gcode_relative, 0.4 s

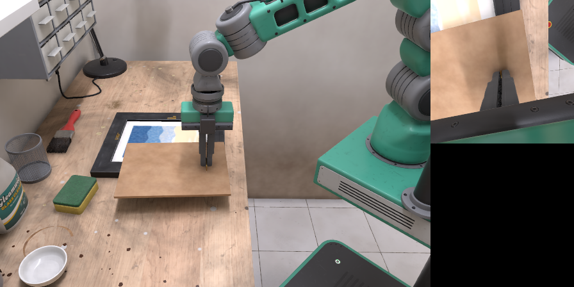R 354 392 72, 0 4 -100, -65 -76 -3, 3. Camera -149 849 612, 58 -56 -59, -70 -72 0

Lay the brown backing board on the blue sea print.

G91 G1 X80.9 Y-44.0 Z-3.0 A1.1 B0.3 C-2.4 S0.3
